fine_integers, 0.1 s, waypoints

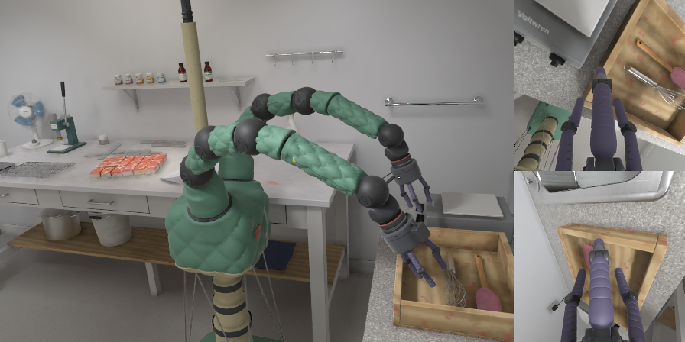R 766 -447 1065, 56 1 -83, -72 -50 -48, 58. L 739 -37 1059, 38 0 -93, 81 -49 33, 58. Camera 725 -1412 1677, -34 88 -34, 94 33 -8
76647,-44704,106463,-23863,13729,-7209,5814,73912,-3727,105904,25144,14663,4949,5810

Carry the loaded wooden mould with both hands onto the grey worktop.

76680,-44675,106456,-23865,13682,-7221,5816,73939,-3687,105923,25165,14670,4928,5813
